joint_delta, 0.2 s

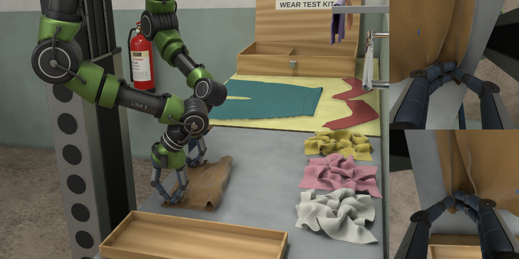R joints -25 -23 90 13 -106 18, 182 -146 817, -1 0 -100, 99 11 -1, 1, tips 0 -10 146, 12 8 147, -12 8 147. L joints -41 -22 89 28 -96 43, 156 87 813, 0 0 -100, -99 -12 0, 0, tips 0 5 140, 12 -6 143, -12 -7 143. Torso joints 824. Base. Camera 628 -1185 1405, -32 89 -34, 95 32 -5

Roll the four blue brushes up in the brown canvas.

R503504495497502497499t500506500i500495500m500495500 L504504492498502495500t500490495i500508497m500509497 B500500500
